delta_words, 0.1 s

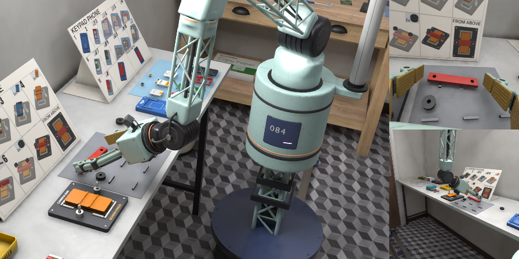R -237 1005 1323, -75 55 37, 44 -1 90, 151. Camera 1051, 4 56 83, 100 -7 0

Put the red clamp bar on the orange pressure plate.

R left 2 down 12 away 2 tipaway 0
